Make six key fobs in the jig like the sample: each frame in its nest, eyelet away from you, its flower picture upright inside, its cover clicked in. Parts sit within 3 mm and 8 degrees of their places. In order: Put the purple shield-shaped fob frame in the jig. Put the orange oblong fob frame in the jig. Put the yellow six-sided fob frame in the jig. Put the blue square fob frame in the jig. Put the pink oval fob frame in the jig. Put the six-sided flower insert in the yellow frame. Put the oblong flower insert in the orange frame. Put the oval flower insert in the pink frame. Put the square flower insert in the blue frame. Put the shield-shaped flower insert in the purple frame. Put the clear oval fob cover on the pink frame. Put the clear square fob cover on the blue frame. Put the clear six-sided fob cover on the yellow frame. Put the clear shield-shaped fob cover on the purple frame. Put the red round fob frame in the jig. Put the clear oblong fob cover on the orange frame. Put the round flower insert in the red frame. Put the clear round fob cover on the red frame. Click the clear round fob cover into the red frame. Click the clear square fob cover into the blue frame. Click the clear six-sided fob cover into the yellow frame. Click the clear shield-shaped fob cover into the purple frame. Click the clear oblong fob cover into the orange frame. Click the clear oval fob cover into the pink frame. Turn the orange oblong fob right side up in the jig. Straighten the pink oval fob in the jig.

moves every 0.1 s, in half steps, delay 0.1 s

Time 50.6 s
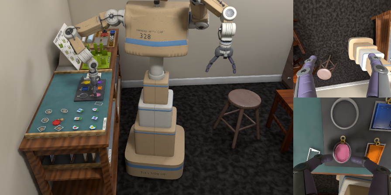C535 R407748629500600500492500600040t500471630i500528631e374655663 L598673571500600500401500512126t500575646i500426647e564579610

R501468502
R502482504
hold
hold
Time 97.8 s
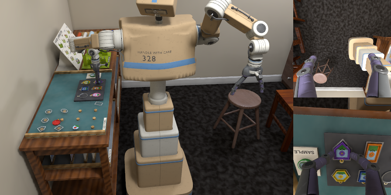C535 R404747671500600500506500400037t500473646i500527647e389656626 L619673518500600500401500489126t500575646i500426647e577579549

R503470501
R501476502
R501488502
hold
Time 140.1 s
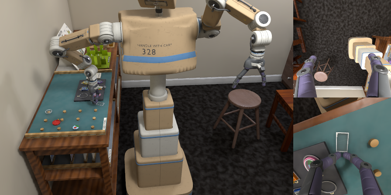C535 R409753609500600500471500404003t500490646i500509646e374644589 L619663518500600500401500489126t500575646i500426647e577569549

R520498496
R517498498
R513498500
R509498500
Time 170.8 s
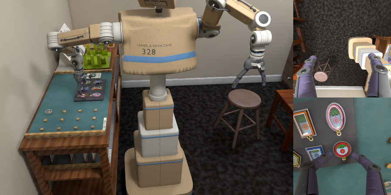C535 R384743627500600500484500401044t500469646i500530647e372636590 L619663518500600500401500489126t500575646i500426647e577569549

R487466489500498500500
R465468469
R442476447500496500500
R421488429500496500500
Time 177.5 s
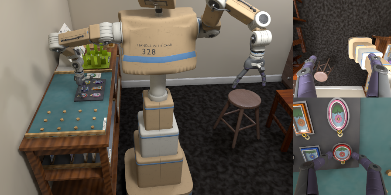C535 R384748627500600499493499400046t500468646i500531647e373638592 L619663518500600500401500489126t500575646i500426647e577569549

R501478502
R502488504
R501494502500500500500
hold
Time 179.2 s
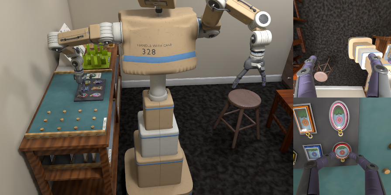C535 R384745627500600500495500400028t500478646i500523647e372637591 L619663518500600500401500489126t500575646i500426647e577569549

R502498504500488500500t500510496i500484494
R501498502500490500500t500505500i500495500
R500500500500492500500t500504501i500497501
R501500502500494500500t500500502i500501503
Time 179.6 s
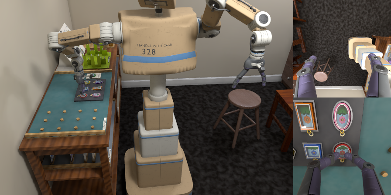C535 R384746627500600500503500400006t500488644i500510644e372637591 L619663518500600500401500489126t500575646i500426647e577569549

R501498502500496500500t500512495i500482492
Rt500501500i500499500
Rt500498501
R504498503
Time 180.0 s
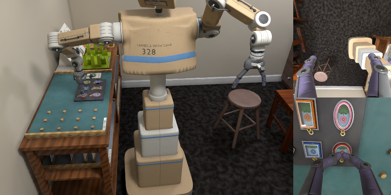C535 R384746627501600500506500400000t500492644i500505644e372637591 L619663518500600500401500489126t500575646i500426647e577569549

hold
R501504502
R501512502
R503518501
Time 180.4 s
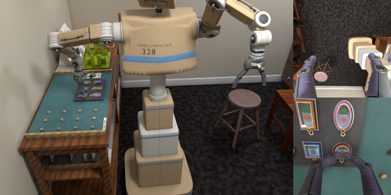C535 R384746627500600500506500400006t500488646i500511646e373637591 L619663518500600500401500489126t500575646i500426647e577569549

R503518501
R502518499
R502522499i500500501
Rt500502499i500496499
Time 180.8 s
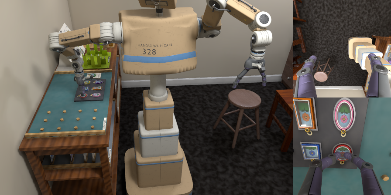C535 R384748627500600501506501400006t500489645i500512646e373638592 L619663518500600500401500489126t500575646i500426647e577569549

Rt500507497i500488496
R502506499t500514494i500479491
R501488502t500520490i500471484
R499474523t500518491i500476485
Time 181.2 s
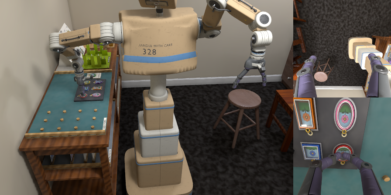C535 R385748628500600501506501400000t500492643i500505643e373638592 L619663518500600500401500489126t500575646i500426647e577569549

R500472550t500495503i500507504
R499484575t500494503
R498496590i500507503e521534561
R498510576
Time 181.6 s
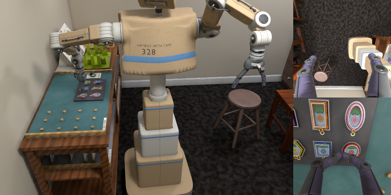C535 R384745637501600500506500400000t500491645i500507645e374639597 L619663518500600500401500489126t500575646i500426647e577569549

R500520550
R501520527
R500518509
R501518502501500502500
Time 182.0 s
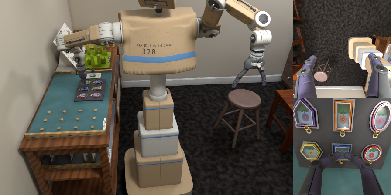C535 R383748648501600500506500400006t500489645i500512646e378645606 L619663518500600500401500489126t500575646i500426647e577569549

R501520502t500501500i500496499
R501522502t500506498i500488496
R500520500t500512495i500479491
R500504500t500519490i500469484
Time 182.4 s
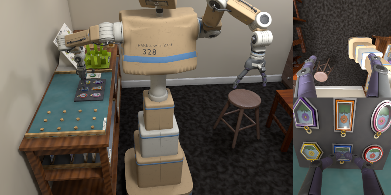C535 R383748649500600500506500400006t500490644i500513645e379645607 L620663518500600500401500489126t500575646i500426647e577569549

R500484496i500475485
R499474519t500494503i500506503
R500472550i500507504e515508533
R498484578e533520557
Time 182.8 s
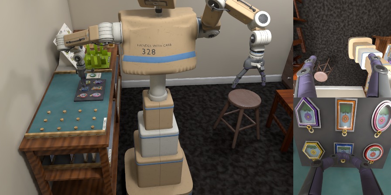C535 R383746651500600500506500400000t500494643i500505643e378644608 L619663518500600500401500489126t500575646i500426647e577569549

R497498588i500504502
R497510579
R499518553
R499520528
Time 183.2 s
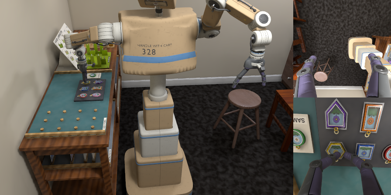C535 R382746667501600500506500400007t500488646i500511647e387648622 L619663519500600500401500489126t500575646i500426647e577569549

R500518509
R501518502
R500522500i500499500
R500524500t500504498i500492497
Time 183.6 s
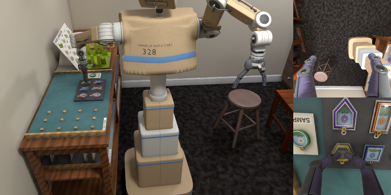C535 R382748670500600500506500400007t500489645i500512646e392650627 L620663518500600500401500489126t500575646i500426647e577569549

R500522500t500510496i500483493
R500504500t500517492i500472487
R500484496t500522488i500467479
R501476493t500518490i500474483
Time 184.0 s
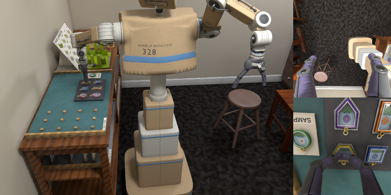C535 R382749671500600501506501400000t500493643i500505643e392650627 L619663519500600500401500489126t500575646i500426647e577569549

R500476496t500494503i500507503
R502484499i500507504
hold
hold
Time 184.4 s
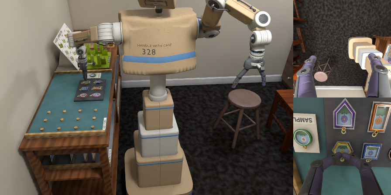C535 R382745670500600500506500400000t500491645i500508645e389648625 L619663518500600500401500489126t500575646i500426647e577569549

hold
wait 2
R502496499
hold
hold
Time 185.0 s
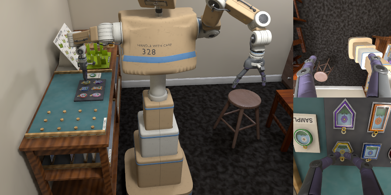C535 R382745670500600500506500400006t500488646i500511647e389648625 L619663518500600500401500489126t500575646i500426647e577569549

hold
R518498500
R535498502
R554498503
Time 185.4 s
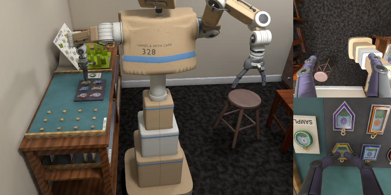C535 R384745670500600500506500400006t500488646i500511647e389648625 L619663518500600500401500489126t500575646i500426647e577569549

R568498504
R573500504e512516505
R573504504
R556510504
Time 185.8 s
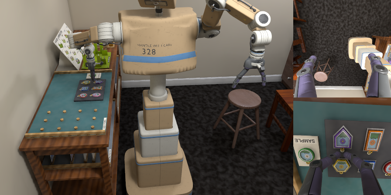C535 R397745671500600500506500400006t500488646i500511647e390649625 L619663518500600500401500489126t500575646i500426647e577569549

R539516504
R519518501
R507518501
R502520499
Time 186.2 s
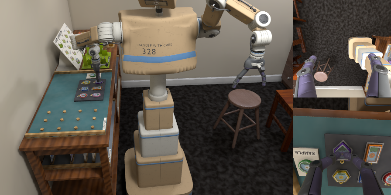C535 R404748671500600500506500400006t500489645i500511646e393652626 L619663518500600500401500489126t500575646i500426647e577569549

R501522497t500499501
R502522499t500499501
R502520499t500504499i500493498
R501504497t500509496i500485494
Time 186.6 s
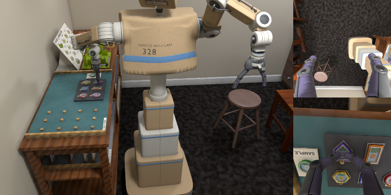C535 R404748671500600501506501400006t500489645i500512645e393652627 L619663518500600500401500489126t500575646i500426647e577569549

R501488493t500514493i500477489
R500476475t500513494i500481490
R503472451t500495502i500507503
R506486426t500495503
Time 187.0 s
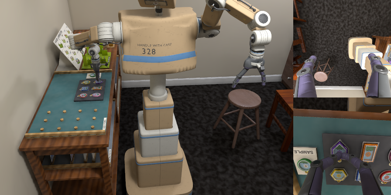C535 R405746668500600500506500400000t500493643i500505643e391651625 L619663519500600500401500489126t500575646i500426647e577569549

R506498413e459496436
R503510426e472504447
R503518451
R503520476
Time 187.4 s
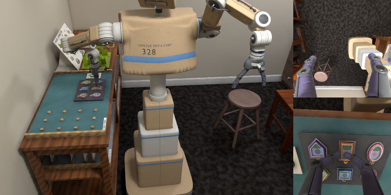C535 R405746652500600501506501400006t500488646i500511646e383650613 L619663518500600500401500489126t500575646i500426647e577569549

R502520492
R501518502
R501520502
R500522500t500504499i500498500
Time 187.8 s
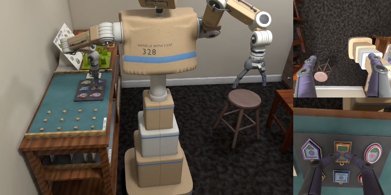C535 R406748650500600501506501400007t500488646i500511645e382651611 L619663518500600500401500489126t500575646i500426647e577569549

R500518500t500509496i500489496
R500502500t500515493i500480492
R502486495t500522489i500471485
R503474471t500519490i500479488
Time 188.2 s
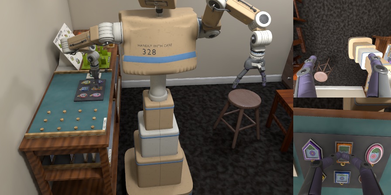C535 R406748651500600501506501400000t500491644i500503642e382651611 L619663519500600500401500489126t500575646i500426647e577569549

R503474446498500501500t500496502i500509505
R506488418
R507508399
R506524404t500511497
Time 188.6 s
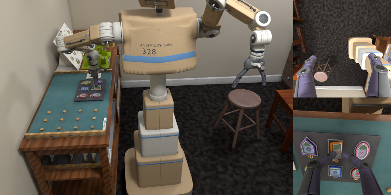C535 R406743642499600504507504400019t500472650i500508645e378647604 L619663519500600500401500489126t500575646i500426647e577569549

R504538418t500526495
R502546440t500540492
R501548452t500553490
R498492501497500499500t500563486
